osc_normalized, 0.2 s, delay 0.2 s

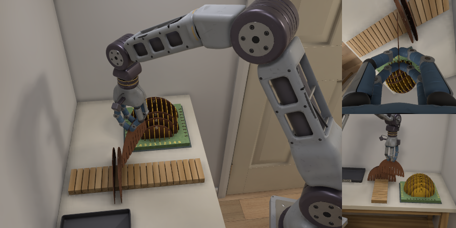R 854 -177 186, 0 0 -100, 99 -11 0, 0, tips 18 -7 146, 18 6 145, -18 6 145, -18 -7 146. Base. Camera 566 536 854, 17 -75 -64, -97 -23 0

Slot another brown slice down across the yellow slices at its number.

[-0.017, -0.140, 0.078, -0.008, -0.005, -0.216, 1.00, 0.000, 0.000, 0.000, 0.000, 0.000, 0.000, 0.000, 0.000, 0.000, 0.000, 0.000, 0.000, 0.000, 0.000, 0.000]
